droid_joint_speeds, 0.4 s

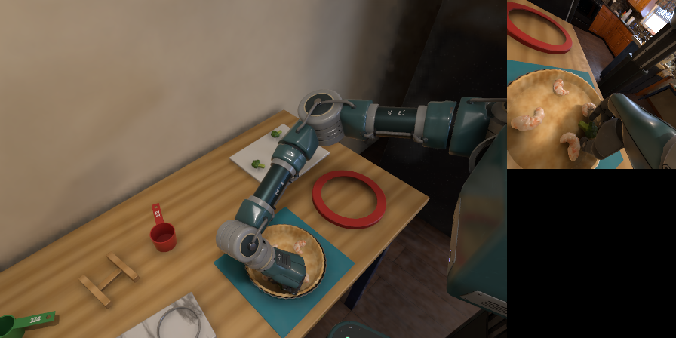R joints 77 4 -109 83 -71 91 52, 358 65 848, -1 0 -100, -90 -43 0, 21, tips 15 21 124, 15 73 125, 6 43 73, -10 40 64, -22 40 58. Torso joints 745. Base. Camera 262 422 1603, 32 -62 -72, -89 -46 0

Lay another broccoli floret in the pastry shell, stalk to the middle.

[0.10, 0.08, 0.06, 0.13, 0.07, 0.06, 0.05, 0.72, -0.001, -0.013, 0.000, 0.000, 0.015, 0.000, 0.000, 0.002, 0.003, 0.000, 0.000, 0.003, 0.001, -0.003, 0.004, 0.000, 0.000, 0.000, 0.000]
